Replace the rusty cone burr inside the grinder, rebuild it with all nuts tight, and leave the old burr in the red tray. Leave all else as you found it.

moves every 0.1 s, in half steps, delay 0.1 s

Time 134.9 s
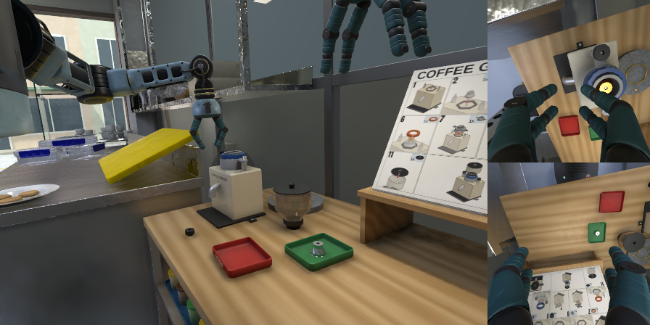C511 R543485347500600500463500593112t519434631i519566631m481566631r481434631e508453283 L474520463501600503597498523032t518525631i519476631m481476631r481524631e401477443

L536502610511520504500
L524532573511516502500
L512550538510512500500
L502558514
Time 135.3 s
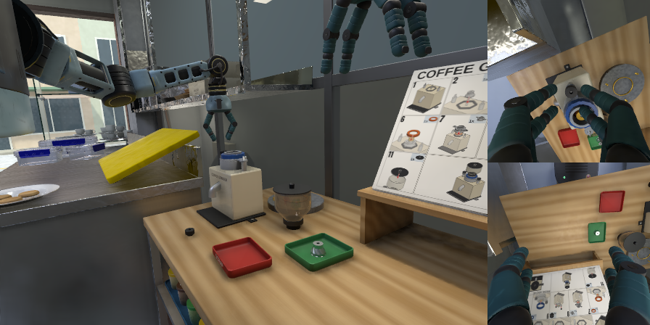C511 R544485347500600500463500593112t519434631i519566631m481566631r481434631e508453283 L479521481499600506599500512032t518525631i519476631m481476631r481524631e413479441

L500554502504508499500
L504538497502536500500
L510520496502570500500
L513508494502600500500
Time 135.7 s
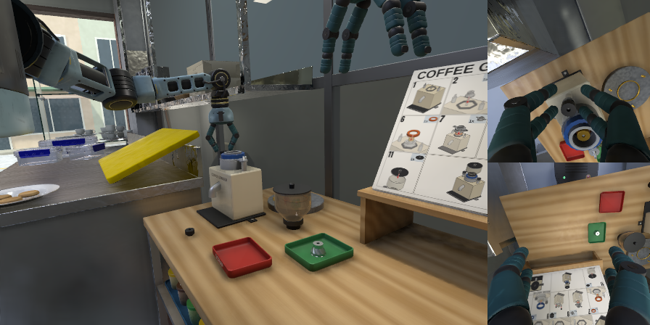C511 R543484347500600500463500593112t519434631i519566631m481566631r481434631e508453283 L480530482500600508600500499032t518525631i519476631m481476631r481524631e412481441

L515500491502616500500
L514498488500624500500
L512498486500626500500
L510498484500620498500
